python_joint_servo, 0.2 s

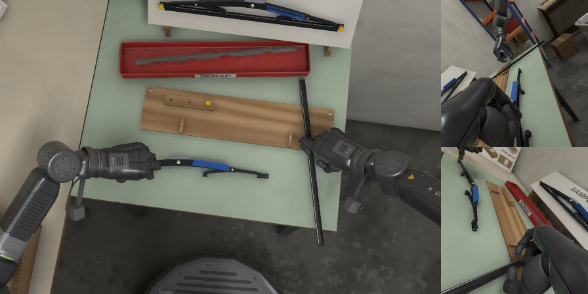R joints 89 53 -129 93 -4 12 88, 465 -199 34, 5 25 -97, 60 77 23, 11, tips 17 28 106, 18 65 108, 7 43 74, -10 40 66, -21 39 60. L joints 18 46 -26 103 93 -65 -59, 390 168 68, 5 -29 -96, -17 94 -29, 0, tips 21 -44 80, 17 -48 125, 6 -43 74, -10 -41 66, -23 -38 60. Torso joints 337. Base. Camera 174 -1 1272, 24 1 -97, 7 -100 0
right.servo_j([1.546, 0.924, -2.255, 1.629, -0.078, 0.215, 1.528])
right.gripper.move(0.011)
right.move_thumb(0.017, 0.028, 0.106)
right.move_index(0.018, 0.065, 0.108)
right.move_middle(0.007, 0.043, 0.074)
right.move_ring(-0.010, 0.040, 0.066)
right.move_little(-0.021, 0.039, 0.060)
left.servo_j([0.317, 0.798, -0.446, 1.804, 1.628, -1.141, -1.035])
left.gripper.move(0.000)
left.move_thumb(0.021, -0.044, 0.080)
left.move_index(0.017, -0.048, 0.125)
left.move_middle(0.006, -0.043, 0.074)
left.move_ring(-0.010, -0.041, 0.066)
left.move_little(-0.023, -0.038, 0.060)
torso.move(0.337)
base.move(0.000, 0.000, 0.000)

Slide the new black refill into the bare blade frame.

right.servo_j([1.487, 0.842, -2.189, 1.403, -0.181, 0.601, 1.432])
right.move_thumb(0.017, 0.028, 0.107)
right.move_little(-0.021, 0.040, 0.059)
left.servo_j([0.317, 0.798, -0.446, 1.803, 1.628, -1.141, -1.036])
left.move_thumb(0.022, -0.044, 0.081)
left.move_little(-0.022, -0.038, 0.060)
